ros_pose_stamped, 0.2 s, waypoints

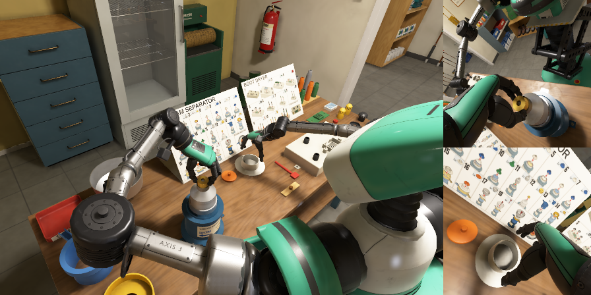R 697 -95 812, 0 0 -100, 94 34 0, 96, tips 15 -9 124, 24 102 125, 7 102 125, -10 40 66, -22 39 59. L 453 219 989, 1 0 -100, 41 91 0, 27, tips 17 -26 124, 24 -69 126, 6 -68 125, -10 -43 57, -22 -42 52. Camera -80 401 1586, 70 -31 -64, -36 -93 6
right_pose: {position: {x: 0.6967, y: -0.0948, z: 0.8118}, orientation: {x: -0.574, y: -0.819, z: 0.000, w: 0.002}}
right_gripper: {position: 0.0960}
right_thumb: {thumb_x: 0.0147, thumb_y: -0.0091, thumb_z: 0.1236}
right_index: {index_x: 0.0239, index_y: 0.1023, index_z: 0.1249}
right_middle: {middle_x: 0.0065, middle_y: 0.1024, middle_z: 0.1252}
right_ring: {ring_x: -0.0097, ring_y: 0.0405, ring_z: 0.0657}
right_little: {little_x: -0.0218, little_y: 0.0394, little_z: 0.0591}
left_pose: {position: {x: 0.4530, y: 0.2188, z: 0.9888}, orientation: {x: 0.209, y: 0.978, z: 0.000, w: 0.003}}
left_gripper: {position: 0.0272}
left_thumb: {thumb_x: 0.0166, thumb_y: -0.0264, thumb_z: 0.1242}
left_index: {index_x: 0.0235, index_y: -0.0692, index_z: 0.1257}
left_middle: {middle_x: 0.0057, middle_y: -0.0679, middle_z: 0.1248}
left_ring: {ring_x: -0.0102, ring_y: -0.0425, ring_z: 0.0567}
left_little: {little_x: -0.0218, little_y: -0.0418, little_z: 0.0517}

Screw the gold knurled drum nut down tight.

right_pose: {position: {x: 0.6965, y: -0.0942, z: 0.8121}, orientation: {x: -0.574, y: -0.819, z: 0.000, w: 0.002}}
right_gripper: {position: 0.0954}
right_thumb: {thumb_x: 0.0148, thumb_y: -0.0091, thumb_z: 0.1236}
right_middle: {middle_x: 0.0064, middle_y: 0.1029, middle_z: 0.1247}
right_ring: {ring_x: -0.0098, ring_y: 0.0405, ring_z: 0.0658}
right_little: {little_x: -0.0209, little_y: 0.0395, little_z: 0.0584}
left_pose: {position: {x: 0.4526, y: 0.2192, z: 0.9883}, orientation: {x: 0.443, y: 0.896, z: -0.001, w: 0.003}}
left_gripper: {position: 0.0119}
left_thumb: {thumb_x: 0.0143, thumb_y: -0.0317, thumb_z: 0.1232}
left_index: {index_x: 0.0227, index_y: -0.0641, index_z: 0.1243}
left_middle: {middle_x: 0.0062, middle_y: -0.0658, middle_z: 0.1244}
left_ring: {ring_x: -0.0106, ring_y: -0.0421, ring_z: 0.0571}
left_little: {little_x: -0.0215, little_y: -0.0418, little_z: 0.0516}
